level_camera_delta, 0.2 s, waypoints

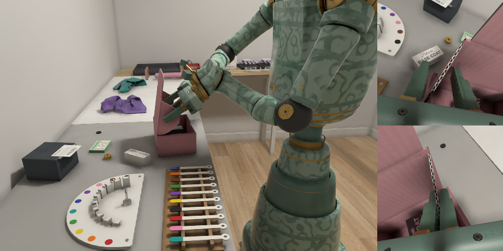R -90 317 1058, -83 55 8, 12 4 99, 3. L -81 321 889, -83 54 -16, -22 -6 97, 33. Base. Camera 468, -1 37 93, 100 2 0

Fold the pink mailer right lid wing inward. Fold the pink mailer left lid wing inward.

R510505500498499519499 L510505500499499519495 B500500500
